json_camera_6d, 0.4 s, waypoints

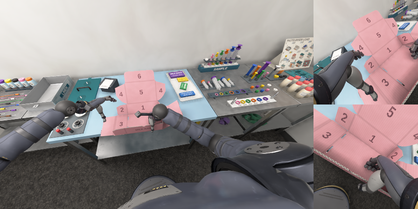R -35 139 677, -9 84 54, -18 -54 82, 58, tips 15 10 125, 21 83 125, 4 83 125, -13 86 122, -27 86 109. L -287 36 646, 35 55 76, -20 84 -51, 96, tips 15 25 116, 21 -117 118, 4 -117 119, -12 -118 115, -28 -115 94. Base. Head -19 50. Camera 1493, 0 -65 -76
{"right": {"position": [-0.035, 0.139, 0.677], "rotation": [-0.979, 0.028, -0.200, -0.183, -0.544, 0.819], "gripper": 0.058, "thumb": [0.015, 0.010, 0.125], "index": [0.021, 0.083, 0.125], "middle": [0.004, 0.083, 0.125], "ring": [-0.013, 0.086, 0.122], "little": [-0.027, 0.086, 0.109]}, "left": {"position": [-0.287, 0.036, 0.646], "rotation": [0.915, -0.025, -0.404, -0.202, 0.837, -0.509], "gripper": 0.096, "thumb": [0.015, 0.025, 0.116], "index": [0.021, -0.117, 0.118], "middle": [0.004, -0.117, 0.119], "ring": [-0.012, -0.118, 0.115], "little": [-0.028, -0.115, 0.094]}, "base": [0.000, 0.000, 0.000], "head": [-0.335, 0.866]}

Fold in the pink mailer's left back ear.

{"right": {"position": [-0.034, 0.145, 0.684], "rotation": [-0.979, 0.027, -0.201, -0.184, -0.527, 0.829], "gripper": 0.066, "thumb": [0.016, 0.012, 0.124], "index": [0.021, 0.083, 0.125], "middle": [0.004, 0.102, 0.127], "ring": [-0.013, 0.087, 0.122], "little": [-0.027, 0.086, 0.109]}, "left": {"position": [-0.305, 0.024, 0.680], "rotation": [0.947, -0.229, -0.225, 0.013, 0.729, -0.685], "gripper": 0.096, "thumb": [0.015, 0.017, 0.120], "index": [0.021, -0.096, 0.126], "middle": [0.004, -0.098, 0.125], "ring": [-0.012, -0.097, 0.122], "little": [-0.028, -0.097, 0.106]}, "base": [0.000, 0.000, 0.001], "head": [-0.333, 0.866]}
